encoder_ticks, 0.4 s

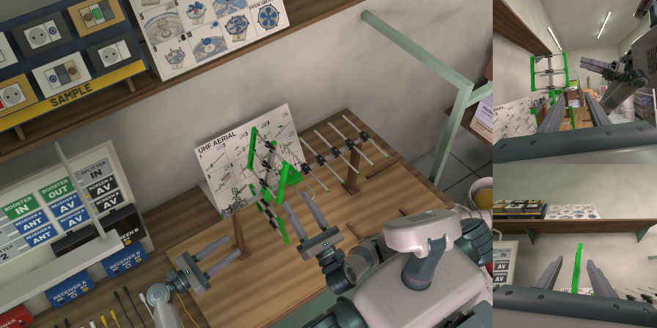R joints 35 -2 -81 135 -78 -93 -129, 464 50 436, 91 -4 41, 3 -99 -16, 60. L joints 15 48 -6 100 146 -75 -74, 510 258 311, 2 -99 17, -100 -2 2, 50. Torso joints 753. Base. Camera -243 571 1666, 57 -30 -77, -53 -85 -6
2450,2023,1132,3585,1163,992,584,60,2214,2591,1979,3187,3708,1198,1207,50,753,0,0,2048

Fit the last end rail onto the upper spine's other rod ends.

2450,2023,1133,3585,1163,991,584,60,2047,2597,2127,3158,3732,1061,1142,60,752,0,0,2048
